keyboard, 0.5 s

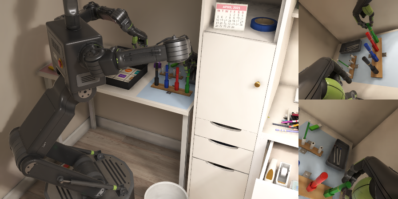R 200 865 1594, 0 100 0, 58 0 81, 7, tips 15 36 124, 24 58 125, 6 58 125, -10 43 56, -22 42 51. L -50 813 1719, 0 100 0, -98 0 -17, 8, tips 15 -30 125, 16 -63 126, 6 -43 74, -10 -40 66, -22 -39 59. Base. Camera 1006, 0 55 84, 100 0 0

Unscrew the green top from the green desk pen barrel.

R> d1 e52 z10 thumb 0 -9 1 index 0 8 1 middle 0 8 1 L> x1
